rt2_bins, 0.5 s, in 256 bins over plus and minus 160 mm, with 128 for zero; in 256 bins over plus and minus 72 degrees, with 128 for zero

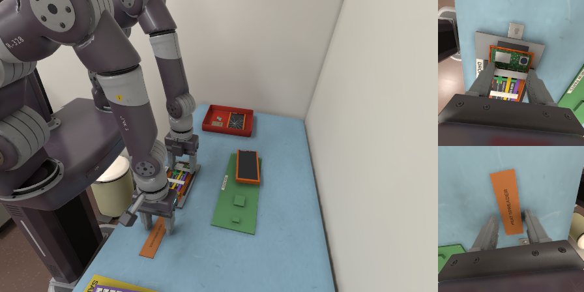R 325 -154 17, 1 0 -100, -100 7 -1, 50. L 328 68 33, 0 0 -100, 100 -8 0, 59. Base. Camera 494 -506 540, -7 82 -57, 99 13 7

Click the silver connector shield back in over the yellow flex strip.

0 127 128 125 128 128 128 119 128 128 120 128 128 128 122 128 128 128
